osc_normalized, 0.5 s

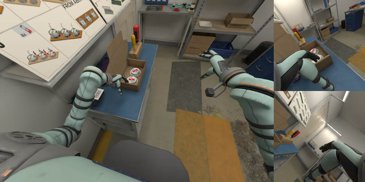R 528 -152 265, 60 21 -77, 72 26 64, 81, tips 13 -10 103, 18 89 104, 3 90 105. L 434 199 120, -2 -36 -93, -100 1 2, 80, tips 13 7 104, 18 -85 105, 3 -86 105. Base. Camera 140 22 562, 53 18 -82, 27 -96 -4

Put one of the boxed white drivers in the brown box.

[0.000, 0.000, 0.000, 0.000, 0.000, 0.000, -1.00, 0.000, 0.000, 0.000, 0.000, 0.000, 0.000, 0.000, 0.000, 0.000, -0.263, 0.305, -0.039, 0.178, -0.602, -0.369, -0.98, 0.000, 0.000, 0.000, 0.000, 0.000, 0.000, 0.000, 0.000, 0.000, 0.000, 0.000, 0.000]
